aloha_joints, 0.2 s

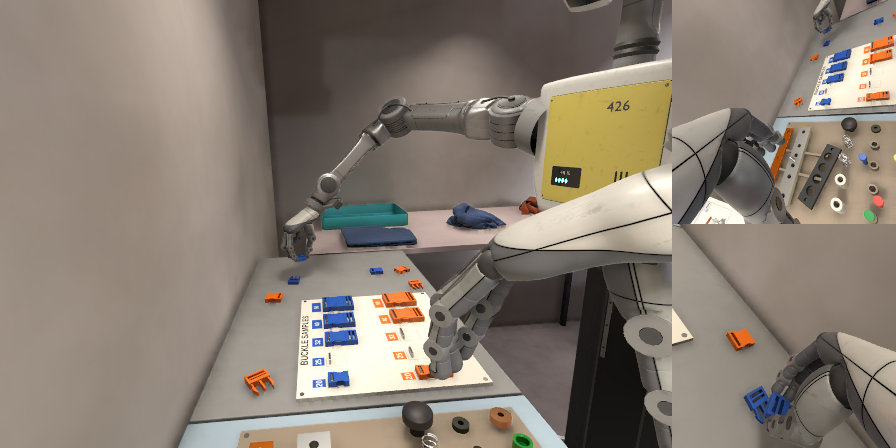R joints 67 89 -108 85 -55 10 158, 596 -528 882, 1 -1 -100, 99 12 1, 22, tips 15 29 134, 26 67 135, 7 68 136, -11 45 61. L joints 60 85 -54 111 110 -56 -24, 602 342 1066, 0 0 -100, -50 86 0, 104, tips 9 10 133, 25 -112 135, 6 -113 135, -11 -113 131. Torso joints 750. Base. Camera 789 488 1224, -29 -93 -23, -95 30 -4
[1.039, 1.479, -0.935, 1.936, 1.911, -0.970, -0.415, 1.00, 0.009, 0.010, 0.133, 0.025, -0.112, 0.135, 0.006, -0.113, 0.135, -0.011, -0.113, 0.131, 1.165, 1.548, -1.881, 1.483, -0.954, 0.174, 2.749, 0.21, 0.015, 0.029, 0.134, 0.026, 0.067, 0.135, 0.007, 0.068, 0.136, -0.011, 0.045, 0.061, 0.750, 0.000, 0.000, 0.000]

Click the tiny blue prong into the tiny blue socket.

[1.039, 1.479, -0.935, 1.935, 1.912, -0.969, -0.416, 1.00, 0.009, 0.010, 0.133, 0.025, -0.112, 0.135, 0.006, -0.113, 0.135, -0.011, -0.113, 0.131, 1.232, 1.505, -1.915, 1.573, -1.023, 0.180, 2.747, 0.07, 0.018, 0.055, 0.126, 0.024, 0.054, 0.131, 0.006, 0.055, 0.130, -0.011, 0.046, 0.060, 0.750, 0.000, 0.000, 0.000]
